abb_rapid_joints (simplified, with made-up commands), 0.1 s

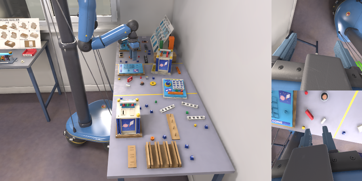R joints 4 -20 133 0 -113 -13, 298 -232 207, 0 0 -100, 17 -99 0, 29. L joints 90 -8 121 0 -113 -90, 79 508 194, 0 0 -100, 0 -100 0, 94. Torso joints 815. Base. Camera -50 -1412 846, 24 76 -60, 95 -30 0
T_ROB_R: MoveAbsJ [3.9,-19.8,133.1,-0.2,-113.1,-13.5], v10, fine, tool0;
T_ROB_R: g_MoveTo 28.7;
T_ROB_L: MoveAbsJ [90.1,-8.1,120.8,0.1,-112.5,-90.0], v10, fine, tool0;
T_ROB_L: g_MoveTo 94.0;
Set_torso [814.7];
Set_base [0.0,0.0,0.0];

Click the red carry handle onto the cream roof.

T_ROB_R: MoveAbsJ [3.8,-20.8,131.7,0.0,-110.6,-15.3], v60, fine, tool0;
T_ROB_L: MoveAbsJ [90.3,-8.3,121.2,0.1,-112.6,-90.2], v30, fine, tool0;
Set_base [0.1,0.2,0.0];
